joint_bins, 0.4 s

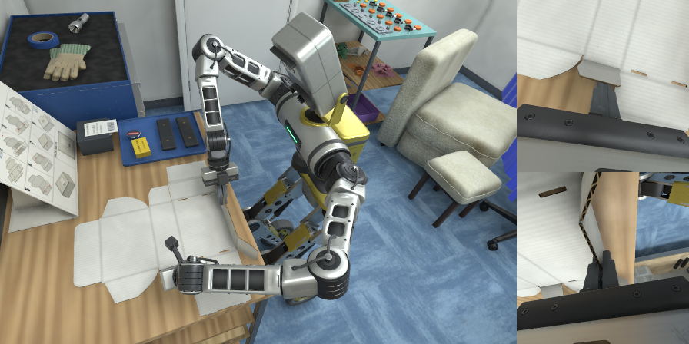R joints 122 16 -128 118 -68 28 -8, 341 32 55, 0 43 -90, -100 0 0, 3. L joints 101 53 -114 81 -51 58 -74, 526 237 57, 11 -52 -85, -99 -6 -9, 0. Torso joints 297. Base. Camera 535 647 902, -31 -61 -73, -93 35 10

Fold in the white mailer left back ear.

128 128 128 128 128 128 128 0 144 97 117 142 99 123 180 0 128 128 128 128
